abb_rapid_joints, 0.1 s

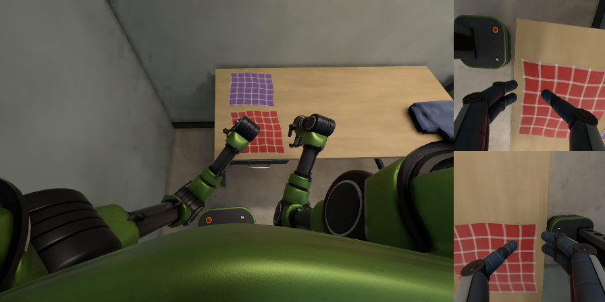R joints 24 -2 119 17 -81 157, 467 -361 944, -1 0 -100, -100 -3 1, 38, tips 0 -28 146, 12 27 146, -12 27 147. L joints -45 14 100 -26 -83 -141, 475 -102 943, 0 0 -100, 100 -4 0, 38, tips 0 28 146, 12 -27 147, -12 -27 147. Torso joints 677. Base. Camera 93 -4 1661, 42 -3 -91, -8 -100 0
T_ROB_R: MoveAbsJ [24.3,-1.9,119.4,16.5,-81.1,156.9], vmax, fine, tool0;
T_ROB_R: g_MoveTo 37.9;
T_ROB_R: Set_thumb [0.0,-28.1,145.7];
T_ROB_R: Set_index [11.5,27.0,146.5];
T_ROB_R: Set_middle [-11.5,26.8,146.5];
T_ROB_L: MoveAbsJ [-44.8,13.7,100.0,-26.0,-82.6,-141.1], vmax, fine, tool0;
T_ROB_L: g_MoveTo 37.6;
T_ROB_L: Set_thumb [0.0,27.7,145.6];
T_ROB_L: Set_index [11.5,-27.1,147.0];
T_ROB_L: Set_middle [-11.5,-27.0,147.0];
Set_torso [677.1];
Set_base [0.0,0.0,0.0];

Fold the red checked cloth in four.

T_ROB_R: MoveAbsJ [24.4,-1.8,119.3,16.7,-81.1,156.7], vmax, fine, tool0;
T_ROB_R: g_MoveTo 38.0;
T_ROB_R: Set_thumb [0.0,-28.3,145.8];
T_ROB_R: Set_index [11.5,27.3,146.5];
T_ROB_R: Set_middle [-11.5,26.7,146.6];
T_ROB_L: MoveAbsJ [-44.8,13.8,99.8,-26.1,-82.6,-141.1], vmax, fine, tool0;
T_ROB_L: Set_thumb [0.0,27.9,145.7];
T_ROB_L: Set_index [11.5,-27.0,147.0];
T_ROB_L: Set_middle [-11.5,-26.9,147.0];
Set_base [-2.0,15.7,0.1];
